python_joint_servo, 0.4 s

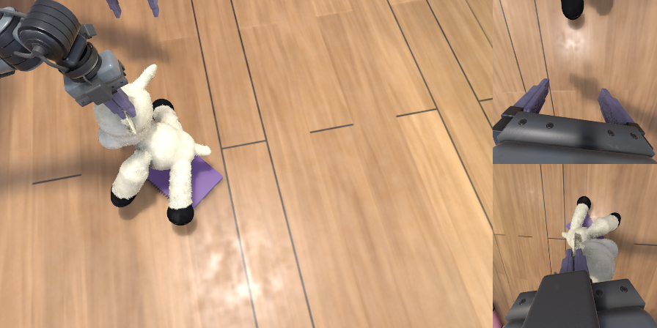R joints -18 8 10 131 17 -97 60, 356 -374 397, 27 -17 -95, -96 -17 -24, 6. L joints -1 -3 -30 96 0 -91 106, 382 13 269, 5 -9 -99, -97 25 -7, 94. Torso joints 44. Base. Camera 502 -802 1052, 8 37 -92, 98 -21 0
right.servo_j([-0.321, 0.141, 0.168, 2.280, 0.289, -1.693, 1.045])
right.gripper.move(0.006)
left.servo_j([-0.019, -0.052, -0.528, 1.669, -0.006, -1.584, 1.846])
left.gripper.move(0.094)
torso.move(0.044)
base.move(0.000, 0.000, 0.000)

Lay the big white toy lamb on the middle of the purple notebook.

right.servo_j([-0.316, 0.137, 0.174, 2.279, 0.289, -1.696, 1.038])
left.servo_j([-0.016, -0.054, -0.529, 1.664, -0.005, -1.583, 1.848])
base.move(-0.009, 0.006, 0.000)
